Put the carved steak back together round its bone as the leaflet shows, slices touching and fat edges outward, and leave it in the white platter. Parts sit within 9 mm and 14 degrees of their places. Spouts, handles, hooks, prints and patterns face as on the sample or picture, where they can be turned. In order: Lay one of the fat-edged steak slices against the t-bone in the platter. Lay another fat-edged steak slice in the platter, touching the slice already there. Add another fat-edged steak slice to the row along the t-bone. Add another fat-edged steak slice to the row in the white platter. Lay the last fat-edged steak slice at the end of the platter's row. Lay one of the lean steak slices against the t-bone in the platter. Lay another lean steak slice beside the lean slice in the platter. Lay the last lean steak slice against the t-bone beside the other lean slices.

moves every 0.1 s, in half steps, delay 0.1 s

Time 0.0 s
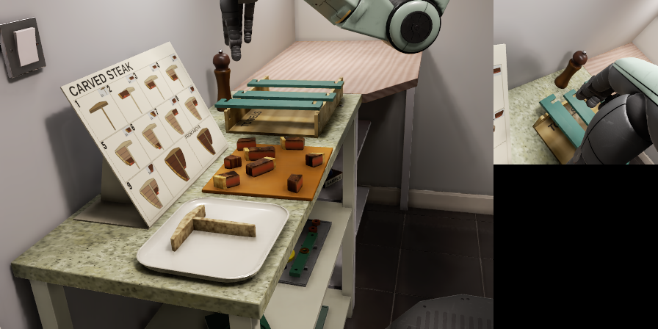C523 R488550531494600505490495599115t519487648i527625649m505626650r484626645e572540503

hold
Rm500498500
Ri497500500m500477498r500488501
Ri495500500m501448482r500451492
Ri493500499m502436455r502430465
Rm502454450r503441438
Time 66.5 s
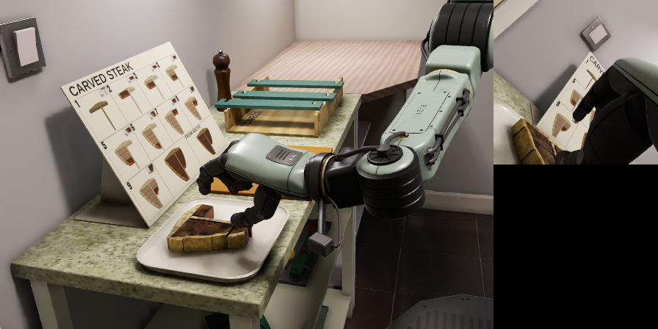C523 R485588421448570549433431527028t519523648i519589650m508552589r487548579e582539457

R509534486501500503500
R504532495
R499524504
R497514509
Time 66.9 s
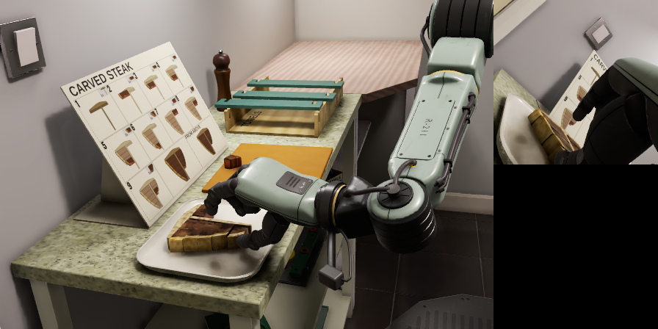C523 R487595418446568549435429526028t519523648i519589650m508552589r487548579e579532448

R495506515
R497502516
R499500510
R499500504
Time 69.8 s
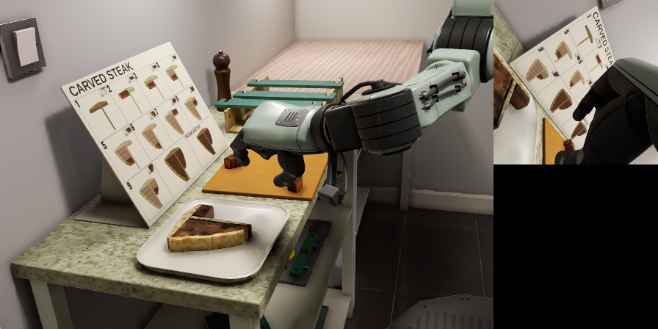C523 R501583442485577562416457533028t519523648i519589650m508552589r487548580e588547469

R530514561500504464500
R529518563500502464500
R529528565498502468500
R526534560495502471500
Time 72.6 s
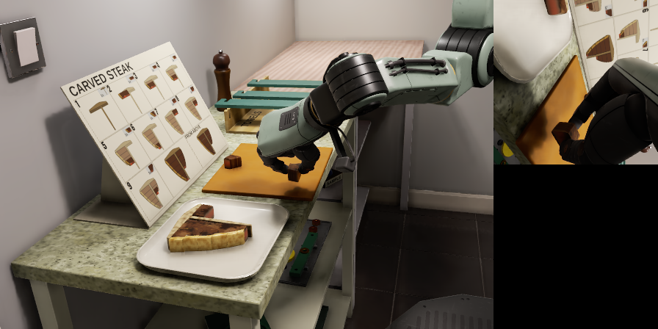C523 R513594467515576563402502522006t519538648i521572650m508553580r487549572e596554487

R496480492502464494500m500500497r500501497
R494482492502464494500
R494486492502464494500
R493488489503464497500m500501499r500502499
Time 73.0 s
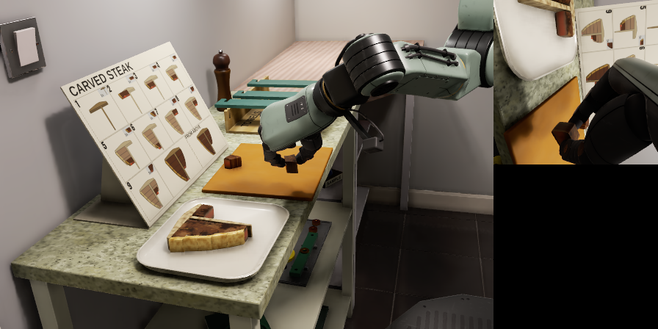C523 R512589465501575566400506495006t519538648i521572650m508553577r487550569e601556492

R493488489503464497500
R493490489504464495500
R491492490504464495500
R491494489503464497500
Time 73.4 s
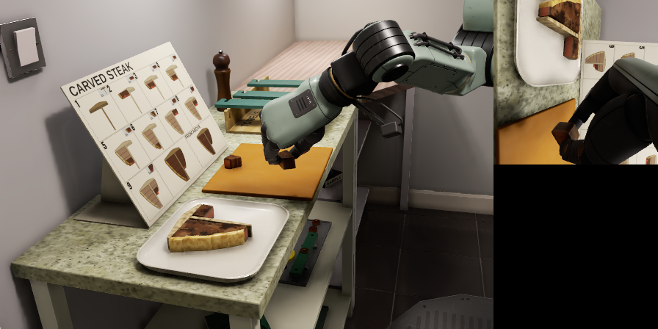C523 R509587463485573567406510468006t519538648i521572650m508554576r487552568e605557496

R491496489503464497500
R491496489504464495500
R491496490504464495500
R491496490503464497500
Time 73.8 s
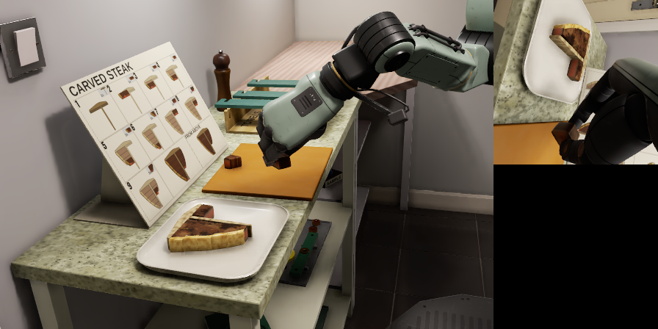C523 R507586460469572562419515443006t519538648i521572650m508554576r487552568e608557500

R491498490503464497500
R491500490503464497500
R491498490505464498500
R491500490505464498500
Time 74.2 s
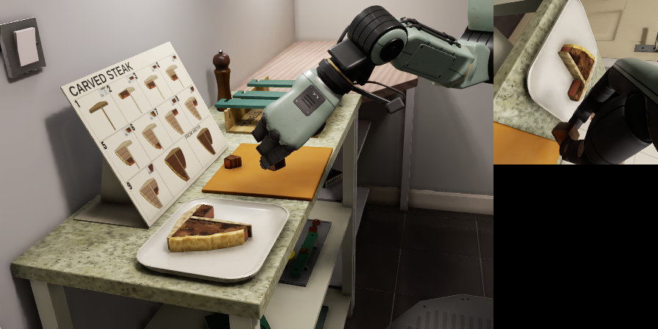C523 R504585457455571554438519424006t519538648i521572650m508554576r487552568e610558503

R491500490505464498500
R491500490505464498500
R491500490505464498500
R488502492505464498500
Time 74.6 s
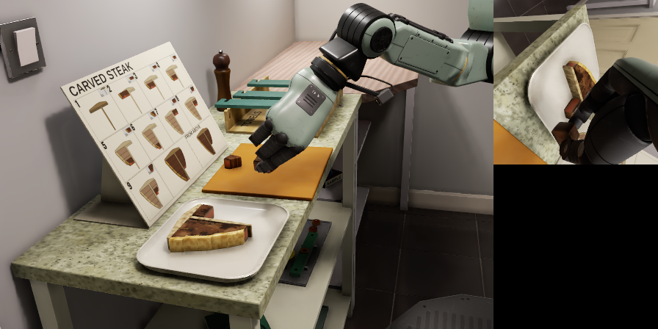C523 R501585454443570543462523411006t519538648i521572650m508554576r487552568e611558504

R488502492505464498500
R488502492505464498500
R488502492504464499500
R488504492504464499500
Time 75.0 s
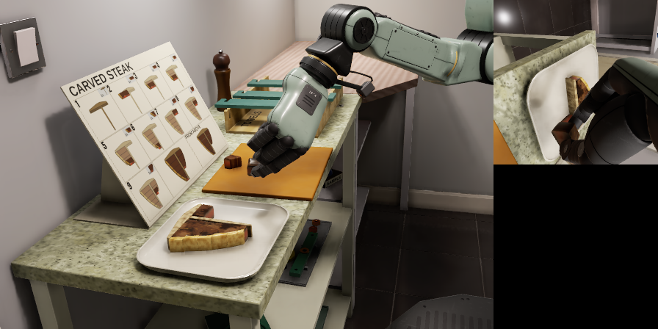C523 R498585452434569528488528405006t519538648i521572650m508554576r487552568e609558503

R488504492507464498500
R488504492507464498500
R488504492506464500500
R488504492506464500500
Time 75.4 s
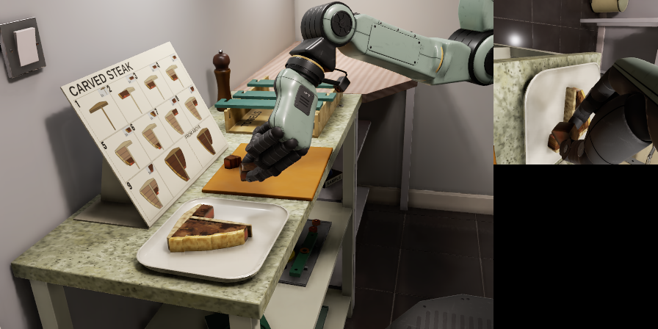C523 R496586449429569512515532406006t519538648i521572650m508554576r487552568e604557501

R486504491506464500500
R486506491504464499500
R486506493504466499500
R486506493506466500500
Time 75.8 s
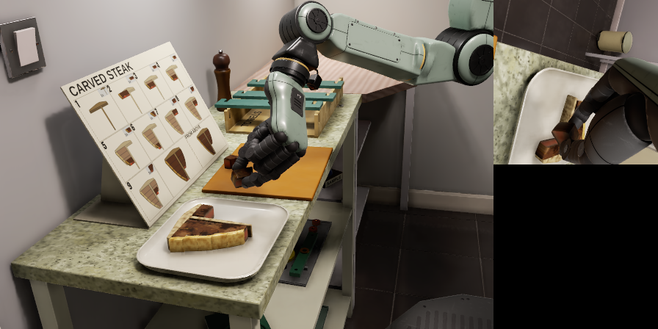C523 R493587446427568495540536415006t519538648i521572650m508554576r487552568e597556500

R486508491506464502500
R484508490506464502500
R484510490506464502500
R484510490506464502500
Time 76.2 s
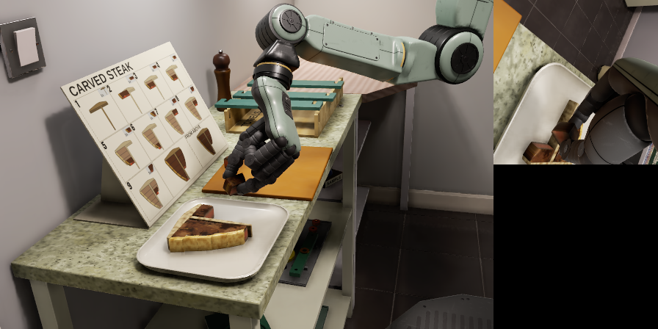C523 R490589443430568478560540431006t519538648i521572650m508554576r487552568e589554498

R486512491506464502500
R486514491506464502500
R487516494505466504500
R489518494505470504500
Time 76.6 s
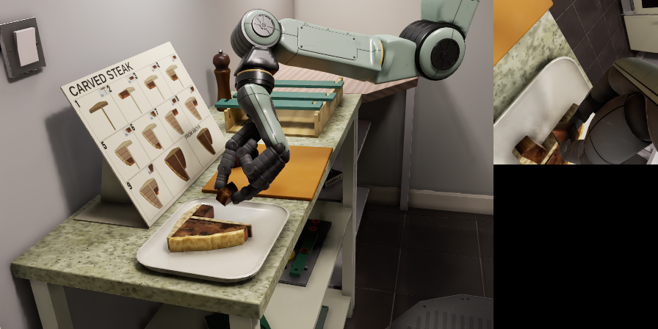C523 R487592441437568462576544452006t519538648i521572650m508554576r487552568e580551496

R494516498504476501500
R497510501502484501500
hold
R500500500
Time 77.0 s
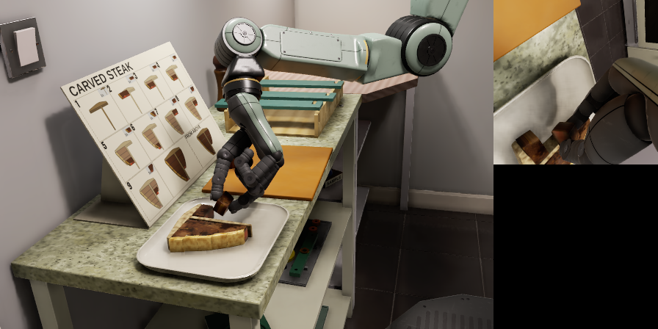C523 R485595440444568452583546468006t519538648i521572650m508554576r487552568e574549495

R500500500502500501500
hold
R500500500500500500500
R500502500t501506499i501495499
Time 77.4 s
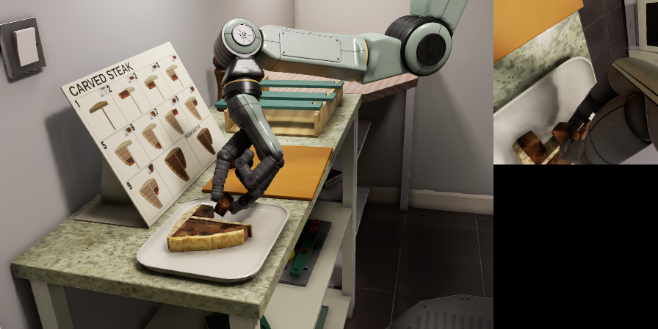C523 R485595440444568453583547469006t519538648i521572650m508554576r487552568e574549495

R499514497t500502500i500498500
R496526494498502499500t500499500i500500499
R497524497i500500499
R498514499t500499500i500501500
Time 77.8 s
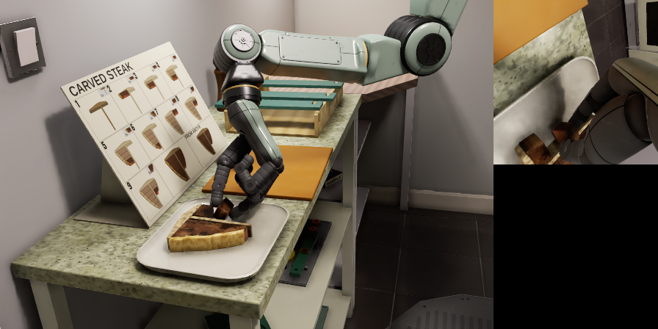C523 R485598439444568452583546468008t519537649i521573651m508554576r487552568e574549495

R497504501i500501500
R496496501t500497500i499503500
R490490503t500494500i499508500m500499503r500498503
R483488507t501490500i499511500m500498505r500497507
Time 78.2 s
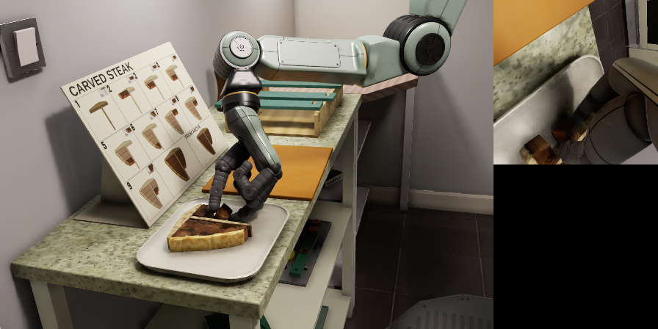C523 R484600439444568452583546468010t519535649i521574650m508554576r487552568e573549495

R476492509t501489500i499512500m500499509r500497508
R473494510m500501506r500499507
R477496507t500497500m500500504r500499505
R485498506m500500503
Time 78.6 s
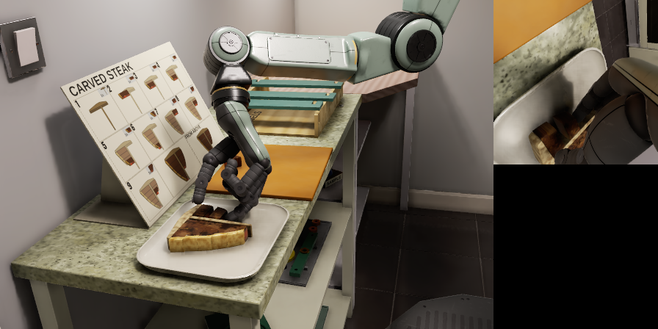C523 R479598441444568452583546468028t520524649i520588650m508553584r487549576e569547494

R492500504m500500503r500500502
Rm500500503
Rm500500503
hold
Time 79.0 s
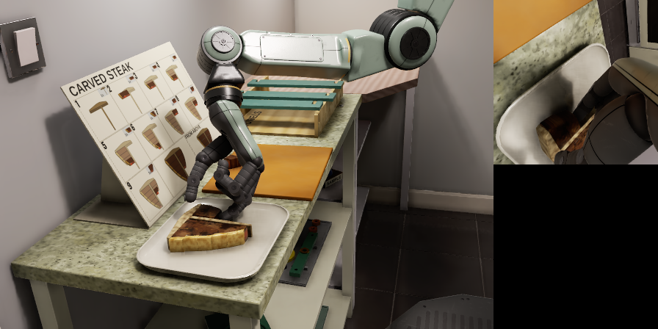C523 R477598441444568452583546468029t520523649i520589650m508553587r487548579e567546494

R502496501
R506482500500504500500
R515468501499510497500
R518460510495522496500
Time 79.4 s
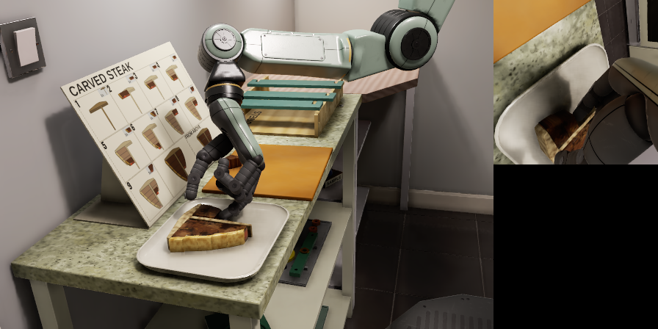C523 R478596442443568453582546467029t520523649i520589650m508553589r487549579e568546495

R514456520491530495500
R513460530492534493500
R511470535492534493500
R510478537489534494500
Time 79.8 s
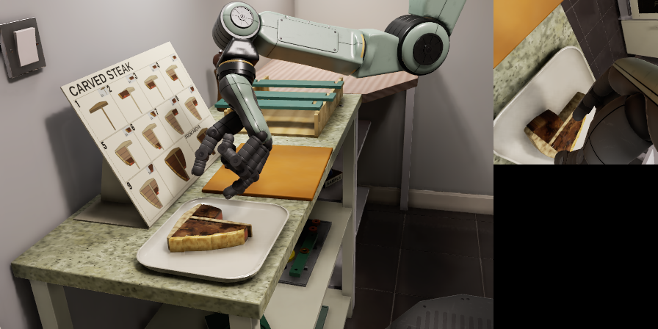C523 R481587446437568462575541448029t520523649i520589650m508553589r487549579e575549497

R510482539489536496500
R512488540491536497500
R512490540491536497500
R510494537491534497500
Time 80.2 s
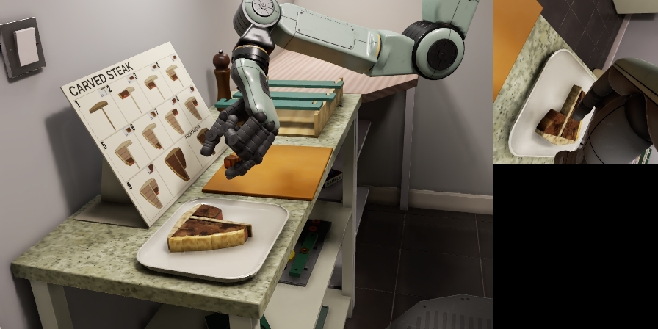C523 R483583455431568475560533427029t520523649i520589650m508553589r487549579e584553501

R508496539491534497500
R508498539491536497500
R509502537490536499500
R509504537490536499500
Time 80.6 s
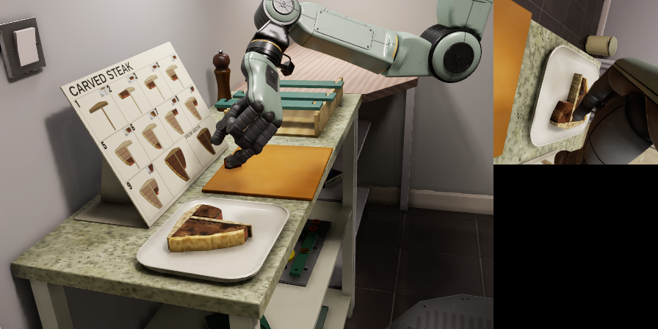C523 R485582464429569489539526411029t520523649i520589650m508553589r487549579e593555504

R508504539492536499500
R508504539491534501500
R508506539491534501500
R506510538491536501500
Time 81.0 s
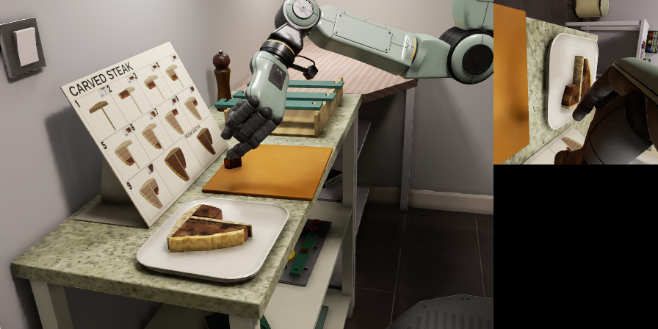C523 R487583473428569503513518403029t519523649i520589650m508553589r487549579e603557505

R506510538489536501500
R506512538491536501500
R504514539491536501500
R502518539490534503500
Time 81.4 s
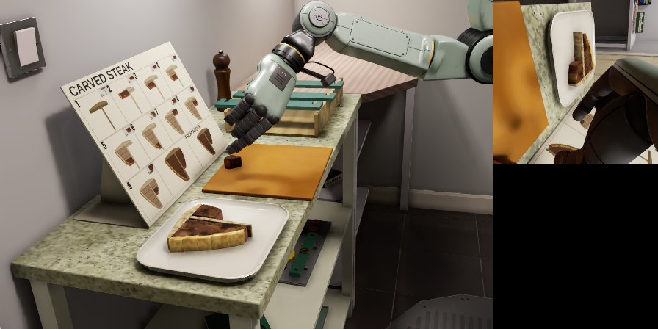C523 R488585483431570518486511402029t520523649i520589650m508553589r487549579e612558506

R502522539492534504500
R498528535492534504500
R494530530492532504500
R493528521495524502500
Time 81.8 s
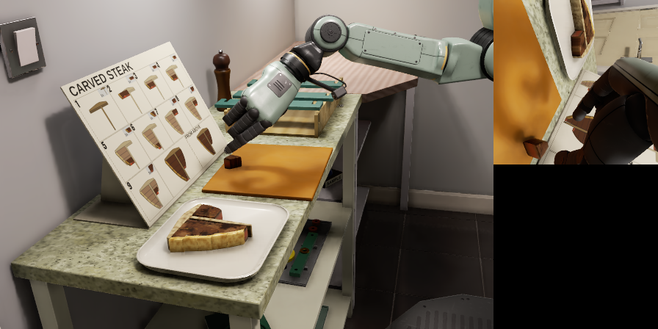C523 R488590492436571530460504408029t519523649i520589650m508553589r487549579e618558506

R492520510497514503500
R497510503499508502500
R500504500
R500500500500500500500
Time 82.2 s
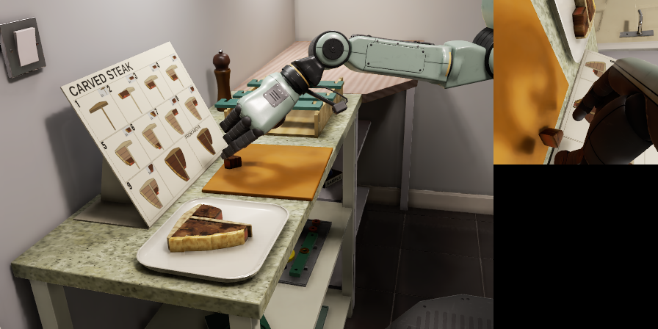C523 R487594495439571536449500414029t520523649i520589650m508553589r487549579e620558506

hold
hold
R492510504t500502500i500498500
R487520508t500505500i500494500
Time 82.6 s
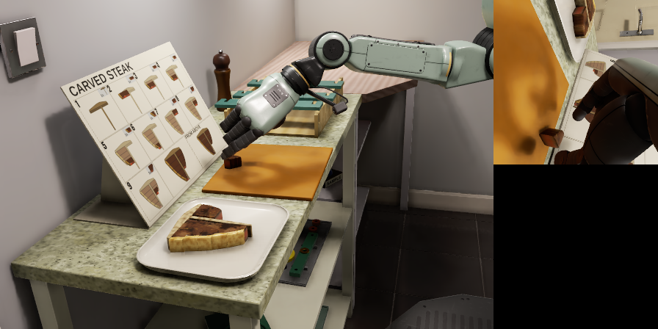C523 R487595495439571536449500414029t520523649i520589650m508553589r487549579e620558506

R489524509t500509500i501491500
R491524508t500511500i501489500
R494518504t500511500i501489500
R498510499t500504500i501494500
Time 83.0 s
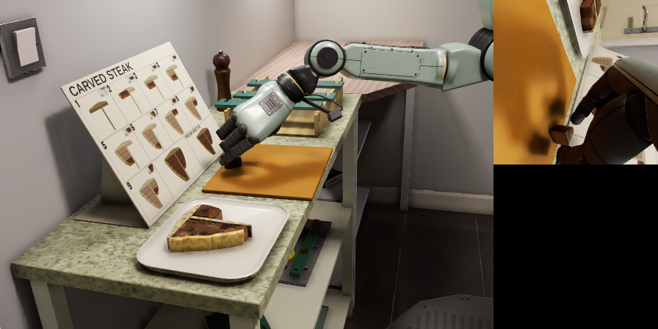C523 R485599497439571536449500414016t520532649i520581650m508553589r487549579e618558506

Rt500503500i500496500
Rt500500499
Rt500505498i500494498m500500498r500500499
Rt501507498i502492497m500499496r500500496
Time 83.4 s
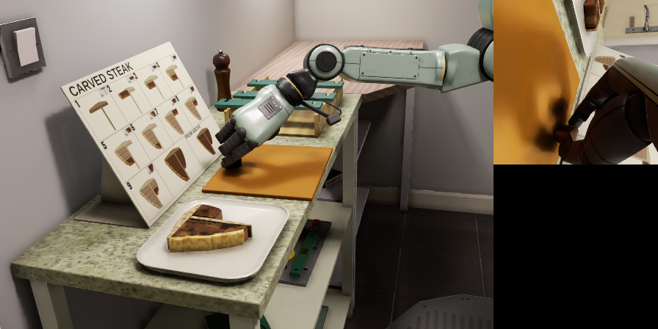C523 R484601497439571536449500414008t519537649i521574651m508553589r487549579e617558506

R500498500
R500480500501496498500i501494499m500500496r500500496
R501460496503490499500m500500496r500500497
R502452488506480500500m500500496r500500497
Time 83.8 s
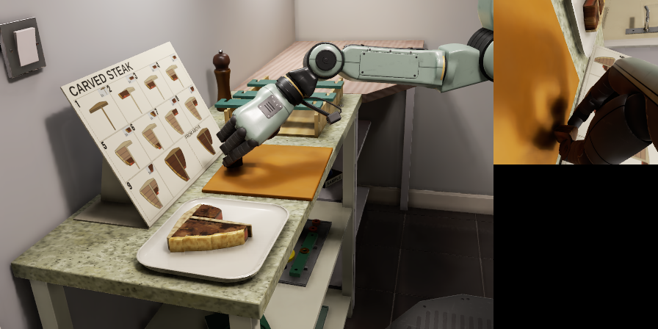C523 R484599497439571536450500414005t520538648i522572650m508552585r487549575e617558506

R503454478509470499500t501507499i501493498m500500496r500501497
R503462467509464499500
R503472459509464499500m500500496r500501497
R505480455509464499500
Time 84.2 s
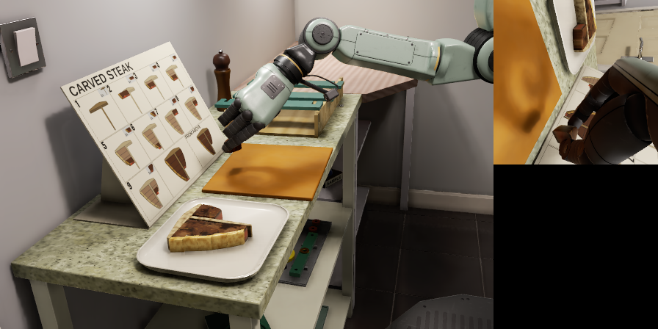C523 R485589491433569527468506405005t520538648i522572650m508552580r487549572e614558506

R504486457509464499500m500501497r500501497
R504490457509462499500
R506494458508462501500
R503496459510464501500m500501499r500501499
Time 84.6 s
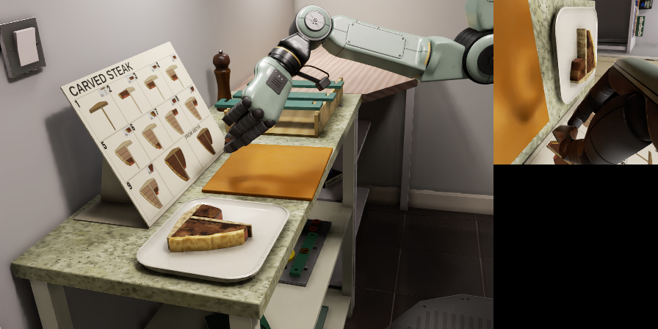C523 R486586481428568512496513401006t520538649i522572650m508553577r487551568e609558506

R503500459510464501500
R503498459508464501500
R503500461508464501500
R503502461509464503500
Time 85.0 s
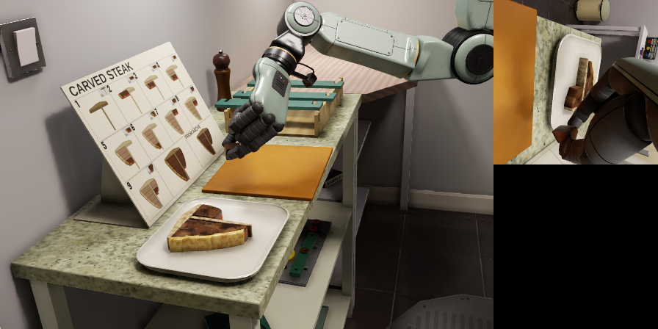C523 R487585471425567497523521405006t520538649i522572650m508554576r487552567e603557505

R503504459509464503500
R503504459509464503500
R503504459509464503500
R503506459509464505500
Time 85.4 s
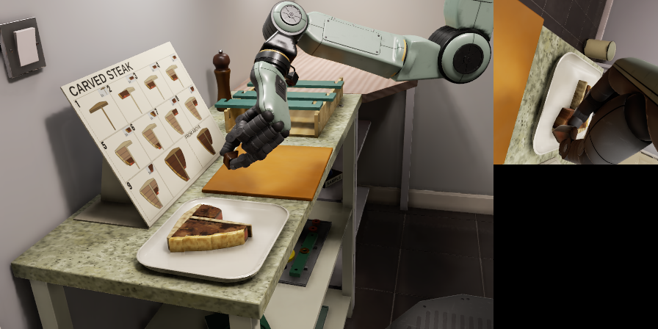C523 R488586462427565481547529416006t520538649i522572650m508554576r487552567e596556504

R502508458509464505500
R502508458509464505500
R502510456507464504500
R503514454506464506500
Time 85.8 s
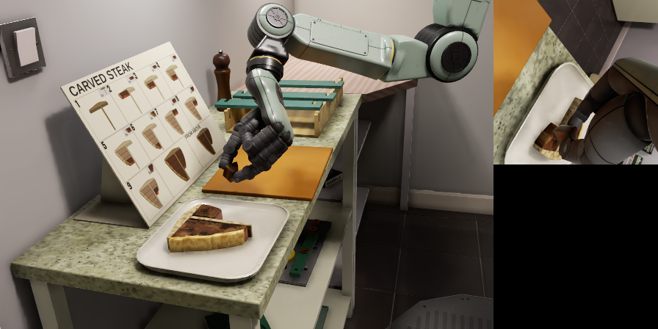C523 R488587452431564466566536435006t520538649i522572650m508554576r487552567e588554501

R503514454508464507500
R503520454508466507500
R502524458506468506500
R501524473504476506500
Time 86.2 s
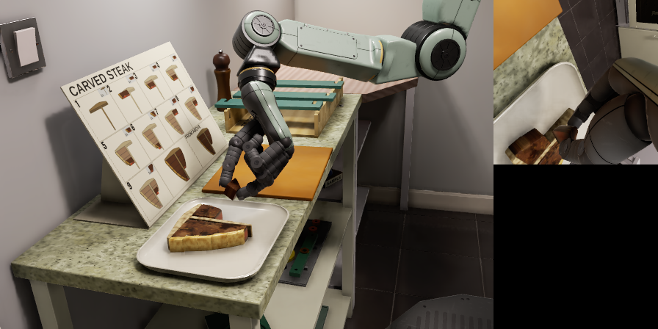C523 R489591441439563452579543457006t520538649i522572650m508554576r487552567e581552498

R502520488503484503500
R501512496501492503500
hold
hold
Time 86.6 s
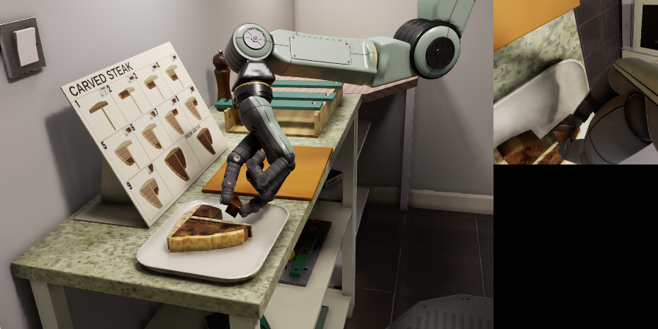C523 R490595436444562445583547469006t520538649i522572650m508554576r487552567e579551496

hold
R496514499t501504499i500497499
R493526496500498500500t501500500i500499500
R495524496t500499500i500501500
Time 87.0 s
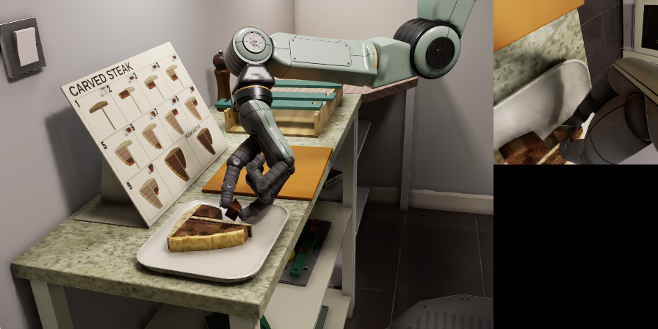C523 R489598436444562445583547469007t520538649i521572650m508554576r487552567e578551496

R498514499
R500504500t500499500i500501500
R497496501t500499500i500501500
R488490504t500495500i500505500m500500501r500500501
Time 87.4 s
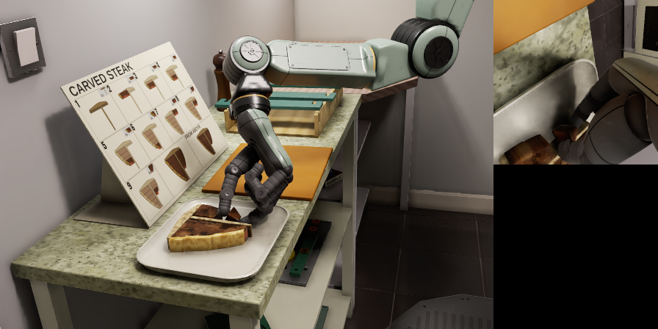C523 R489600436445562445583547470009t520536649i521574650m508554576r487552567e578550496

R481488506t500492500i499509500m500501504r500498505
R476490509t500490500i498511500m500498508r500497508
R476494509t499491500i498510500m500500507r500497508
R478496507t500495500m500499504r500499506
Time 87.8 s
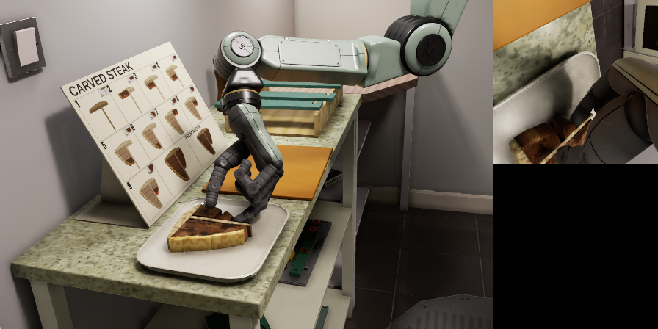C523 R484598437444562445583547470023t520527649i520584650m508553582r487549574e574549495

R485498506t500498500m500500503r500500504
R493500502m500500503
Rr500500502
Rm499500503
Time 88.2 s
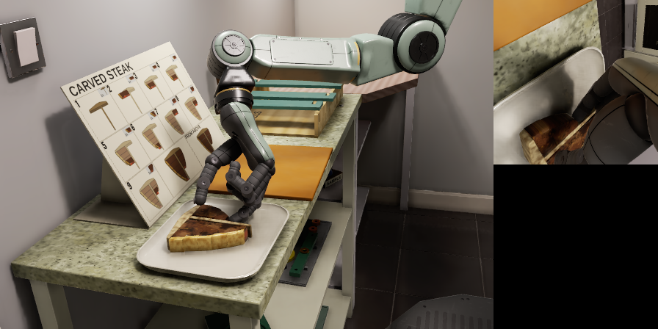C523 R481598438445562445583547470028t519524649i519589650m508553586r487548579e571548495

hold
R502496501
R511482499m500500502
R523464501
R535446516
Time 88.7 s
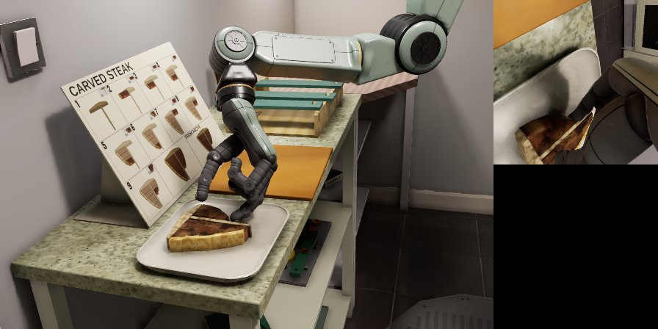C523 R483595438444562445583547470028t519524649i519589650m508553589r487548580e572548495

R544434532
R553438550
R556448559
R557460562
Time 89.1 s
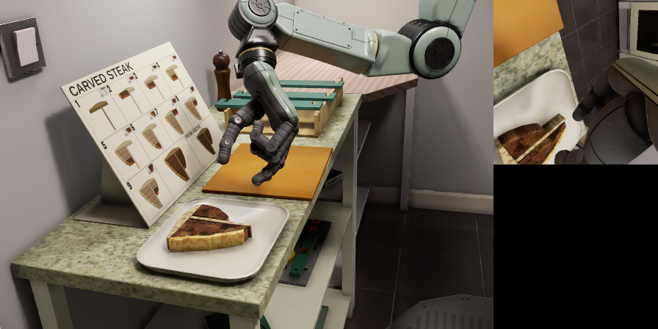C523 R494582446444562445583547470028t519524649i519589650m508553590r487548580e580552499

R552468558
R540480545
R528488531
R514496515
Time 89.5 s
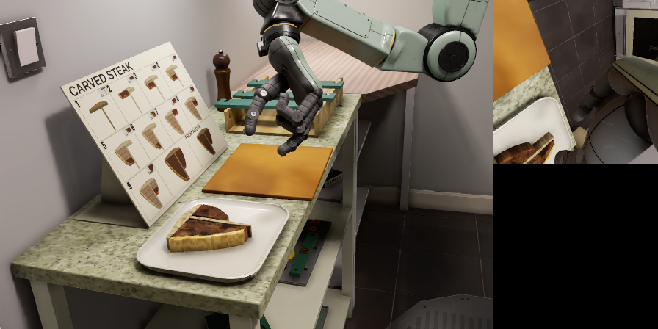C523 R504575457444562445583547470028t519524649i519589650m508553590r487548580e589555503

hold
hold
hold
hold
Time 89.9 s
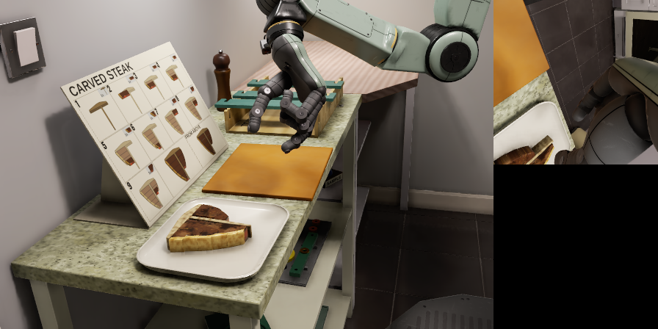C523 R505575459444562445583547470028t519524649i519589650m508553590r487548580e590555503

hold
hold
hold
hold
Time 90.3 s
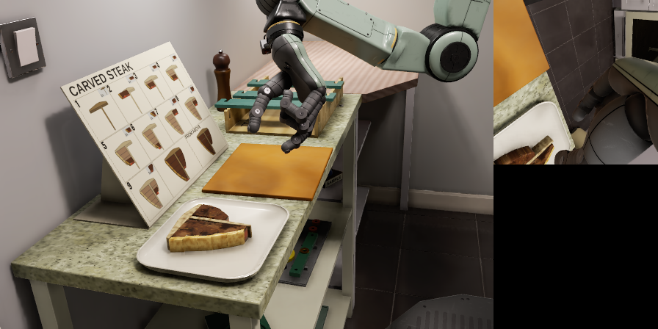C523 R505575459444562445583547470028t519524649i519589650m508553590r487548580e590555503

done
